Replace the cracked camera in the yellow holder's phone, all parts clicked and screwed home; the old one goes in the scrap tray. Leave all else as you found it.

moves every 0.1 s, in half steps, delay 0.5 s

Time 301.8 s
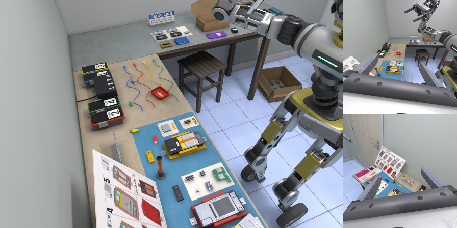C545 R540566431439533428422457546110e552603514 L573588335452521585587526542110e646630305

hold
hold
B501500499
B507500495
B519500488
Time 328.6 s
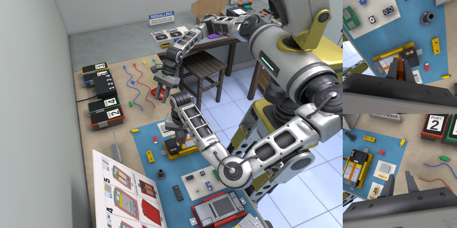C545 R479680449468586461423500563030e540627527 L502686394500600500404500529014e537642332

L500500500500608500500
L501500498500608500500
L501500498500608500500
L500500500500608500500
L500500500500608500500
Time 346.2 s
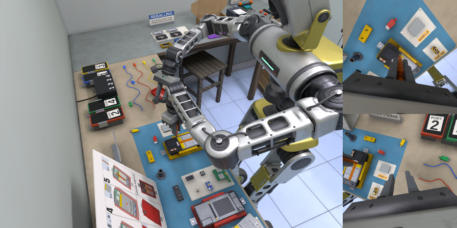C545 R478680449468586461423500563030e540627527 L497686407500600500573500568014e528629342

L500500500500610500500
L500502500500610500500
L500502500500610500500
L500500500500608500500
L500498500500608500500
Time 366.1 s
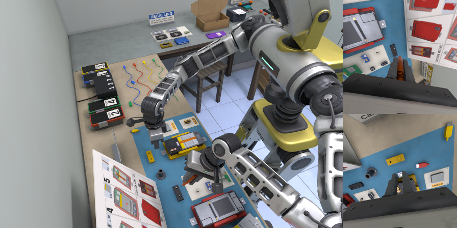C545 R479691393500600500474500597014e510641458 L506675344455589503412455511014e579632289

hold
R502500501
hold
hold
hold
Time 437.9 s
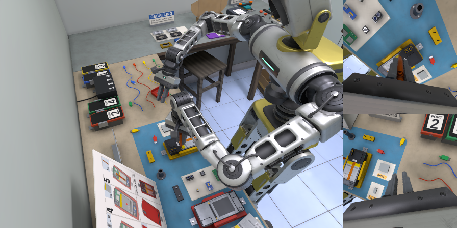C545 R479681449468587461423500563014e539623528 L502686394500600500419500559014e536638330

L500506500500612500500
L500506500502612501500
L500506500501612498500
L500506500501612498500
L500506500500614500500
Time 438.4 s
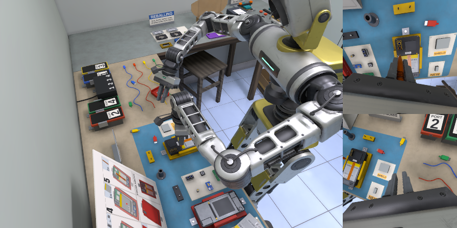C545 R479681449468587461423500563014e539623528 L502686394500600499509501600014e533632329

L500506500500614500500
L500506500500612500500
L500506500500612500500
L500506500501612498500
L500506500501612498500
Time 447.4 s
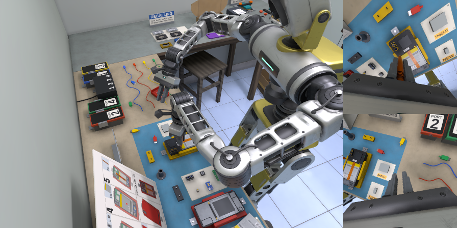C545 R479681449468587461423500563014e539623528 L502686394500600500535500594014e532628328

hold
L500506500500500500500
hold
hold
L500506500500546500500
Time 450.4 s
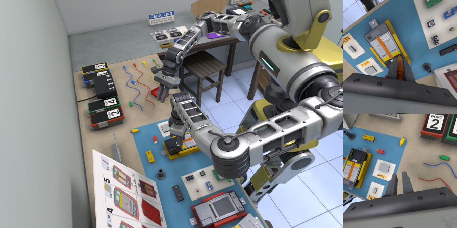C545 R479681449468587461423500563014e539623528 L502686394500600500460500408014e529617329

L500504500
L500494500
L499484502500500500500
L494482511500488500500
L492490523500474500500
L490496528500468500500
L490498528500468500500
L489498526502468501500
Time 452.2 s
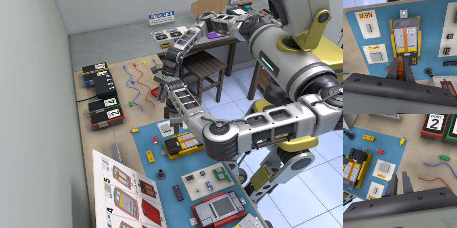C545 R479681449468587461423500563014e539623528 L497684406500600500504500400014e525617341

L500500500500396500500
L500500500500396500500
L501500498500396500500e504514497
L503500499500396500500
L502500501500398500500
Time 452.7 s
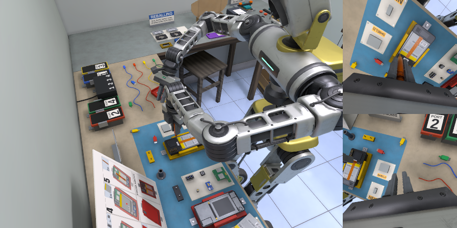C545 R479681449468587461423500563014e539623528 L497686407500600500570500429014e526620342

L500498500500398500500
L500500500500396500500
L500502500500396500500
L500500500498396499500
L500500500498396499500
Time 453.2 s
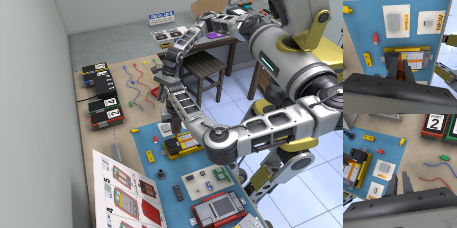C545 R479681449468587461423500563014e539623528 L497686407500600500598500519014e527623341

L499502502500398500500e507522504
L499502502499398502500
L502500501500396500500
L502500501500396500500
L498500499500396500500
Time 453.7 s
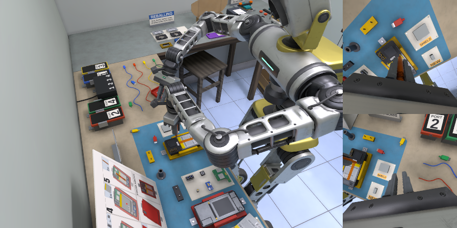C545 R479681449468587461423500563014e539623528 L497686407500600500538500592014e527626341

L500500500500396500500
L500500500500404500500
L500504500500442500500
L500506500500480500500
hold
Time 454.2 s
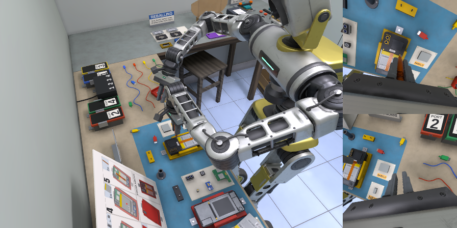C545 R479681449468587461423500563014e539623528 L497686407500600500444500583014e529631342

hold
hold
L500506500500546500500
L500506500500594500500
L500506500500610500500
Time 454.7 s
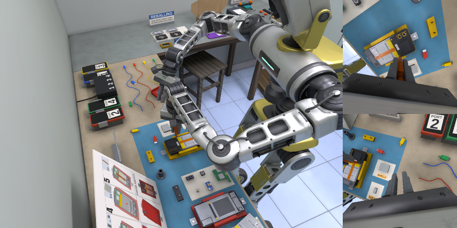C545 R479681449468587461423500563014e539623528 L497686407500600500405500532014e530635343

L500506500500612500500
L500506500500612500500
L500506500500612500500
L500506500500612500500
L500506500500612500500
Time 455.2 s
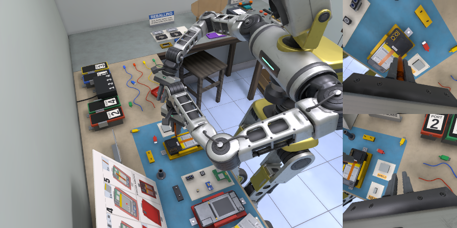C545 R479681449468587461423500563014e539623528 L497686407500600500427500569014e530633343

L500506500501612498500
L500506500501612498500
L500506500500614500500
L500506500502614501500
L500506500500612500500
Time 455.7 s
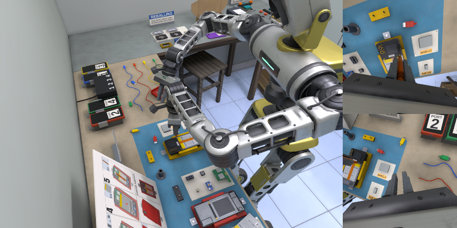C545 R479681449468587461423500563014e539623528 L497686407500600499522501597014e528627342

L500506500500612500500
L500506500500612500500
L500506500501612498500
L500506500501612498500
L500506500500612500500
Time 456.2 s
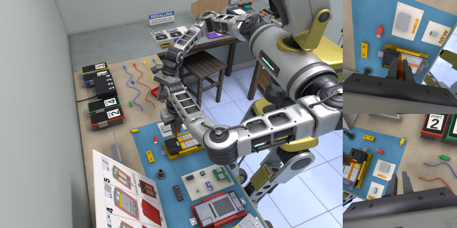C545 R479681449468587461423500563014e539623528 L497686407500600500596500529014e527623342

L500506500500612500500
L500506500500612500500
L500506500500612500500
L500506500500614500500
L500506500500614500500
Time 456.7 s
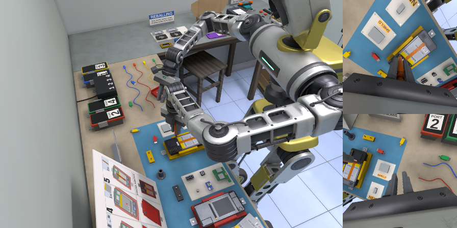C545 R479681449468587461423500563014e539623528 L497686407500600500574500433014e526620342

L500504500500604500500
L500502500500566500500
L500498500500518500500
L500496500500460500500
L500496500500414500500
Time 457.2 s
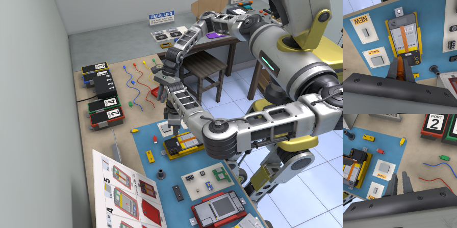C545 R479681449468587461423500563014e539623528 L497686407500600500478500402014e525617342

L500498500500394500500
L500500500500390500500
L500500500500390500500e504516497
L498500499500390500500
L499500497502390501500
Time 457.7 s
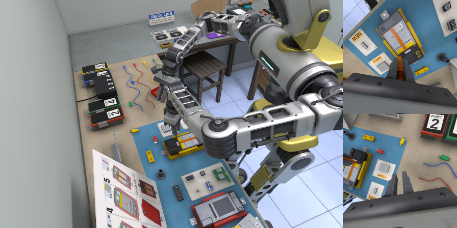C545 R479681449468587461423500563014e539623528 L497686407500600500464500407014e525616342

L501500498502390501500
L502500501500390500500
L499500502500392500500
L500500500500392500500
L500500500500390500500
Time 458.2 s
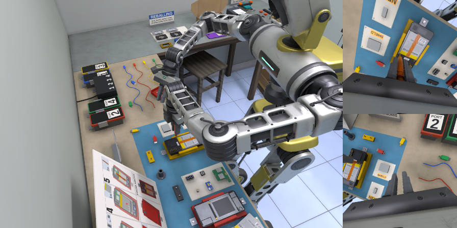C545 R479681449468587461423500563014e539623528 L497686407500600500562500422014e526619342

L502500501500390500500
L502500501500390500500
L500500500500390500500
L500502500500390500500
L500502500500390500500
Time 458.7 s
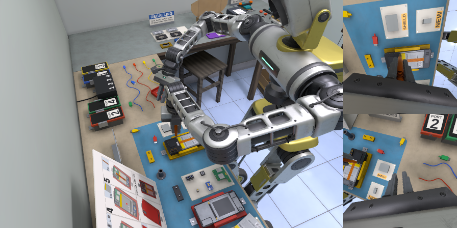C545 R479681449468587461423500563014e539623528 L497686407500600500599500514014e526622341

L500502500500390500500
L500502500500390500500
L500500500500392500500
L500500500500392500500
L499500502500390500500
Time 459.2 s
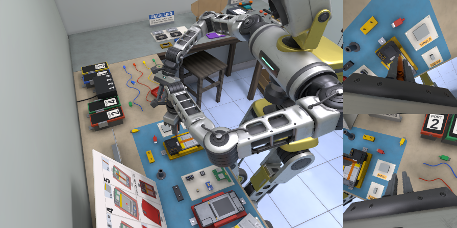C545 R479681449468587461423500563014e539623528 L497686407500600500538500593014e527625342

L502500501500390500500
L500500500500398500500
L500504500500436500500
L500506500
hold
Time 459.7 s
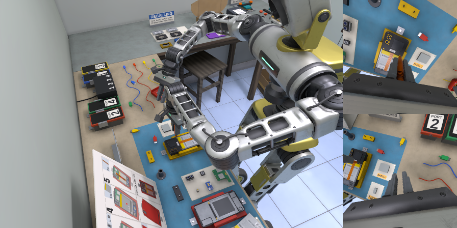C545 R479681449468587461423500563014e539623528 L497686407500600500439500580014e529630342

hold
hold
L500506500501546498500
L500506500501592498500
L500506500500610500500
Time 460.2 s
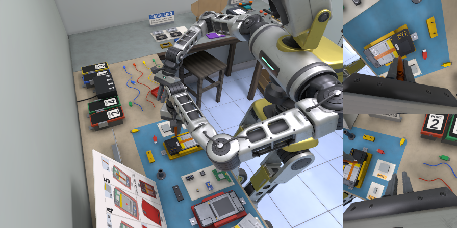C545 R479681449468587461423500563014e539623528 L497686407499600500405499532014e530633343

L500506500500612500500
L500506500500612500500
L500506500500612500500
L500506500500614500500
L500506500500614500500
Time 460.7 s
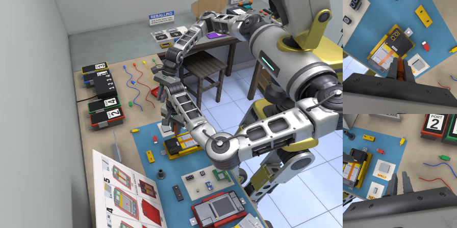C545 R479681449468587461423500563014e539623528 L497686407500600500427500568014e529631342

L500506500500612500500
L500506500502612501500
L500506500502612501500
L500506500500612500500
L500506500500612500500
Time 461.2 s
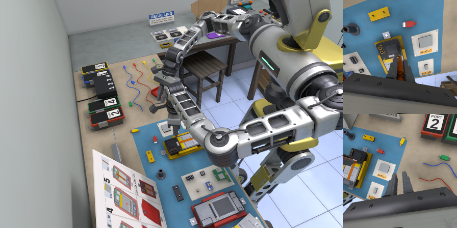C545 R479681449468587461423500563014e539623528 L497686407500600500523500597014e528626342

L500506500500612500500
L500506500500612500500
L500506500500612500500
L500506500501612498500
L500506500501614498500
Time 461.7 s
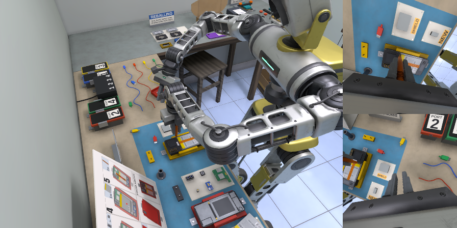C545 R479681449468587461423500563014e539623528 L497686407500600500596500530014e526622342

L500506500500614500500
L500506500500612500500
L500506500500612500500
L500506500500612500500
L500506500500612500500
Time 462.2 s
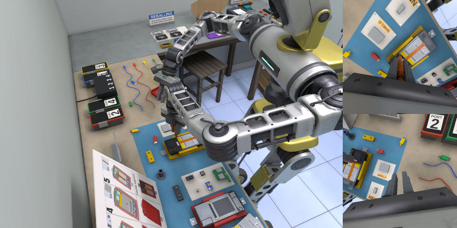C545 R479681449468587461423500563014e539623528 L497686407500600500574500433014e526619342

L500504500500604500500
L500502500500566500500
L500498500500518500500
L500496500500460500500
L500496500500414500500
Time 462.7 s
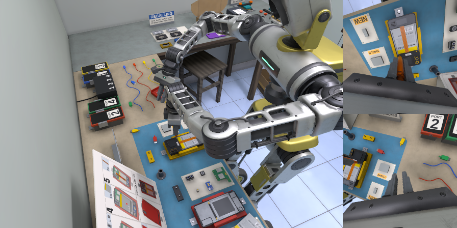C545 R479681449468587461423500563014e539623528 L497686407500600500479500402014e525617342

L500498500500394500500
L500500500500390500500
L500500500500390500500
L500500500500392500500e504516497
L500500500500392500500
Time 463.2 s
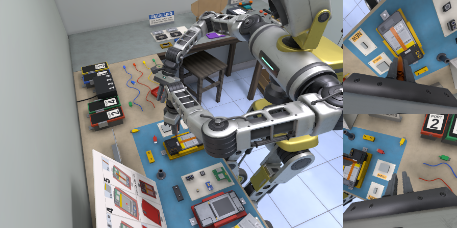C545 R479681449468587461423500563014e539623528 L497686407500600500464500407014e525616342

L501500498500390500500
L501500498500390500500
L500500500502390501500
L500500500500390500500
L500500500500390500500
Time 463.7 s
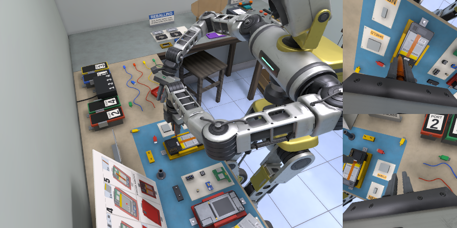C545 R479681449468587461423500563014e539623528 L497686407500600500561500421014e526618342

L499500502500390500500
L500500500500390500500
L500502500500392500500
L500502500500392500500
L500502500500390500500
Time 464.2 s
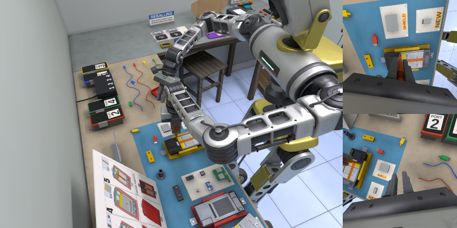C545 R479681449468587461423500563014e539623528 L497686407500600500599500514014e526621341

L500500500498390499500
L502500501498390499500
L502500501500390500500
L500500500500390500500
L500500500500390500500
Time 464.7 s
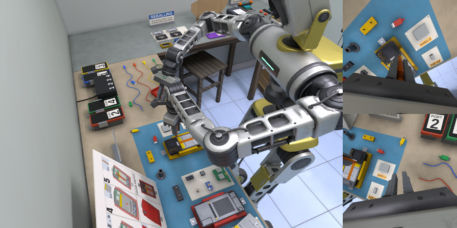C545 R479681449468587461423500563014e539623528 L497686407500600500538500592014e527625341

L499500502500390500500
L500502500500398500500
L500504500500438500500
L500506500500478500500
hold
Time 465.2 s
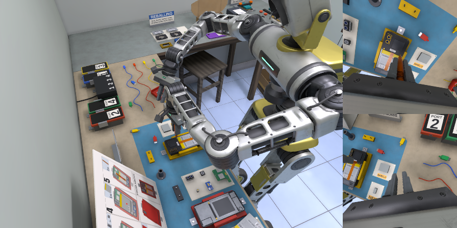C545 R479681449468587461423500563014e539623528 L497686407500600500439500579014e528629342

hold
hold
L500506500500548500500
L500506500500594500500
L500506500500610500500
